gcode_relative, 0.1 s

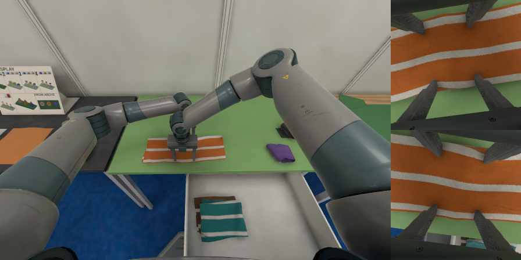R 522 57 817, 0 0 -100, 1 -100 0, 85. L 646 62 817, 0 0 -100, -1 100 0, 85. Base. Head 0 48. Camera 136 1 1467, 67 0 -75, 0 -100 0

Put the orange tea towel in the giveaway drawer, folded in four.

T1 G91 G1 X0.1 Y-0.3 Z-1.5
T2 G91 G1 X0.0 Y-0.1 Z-2.0
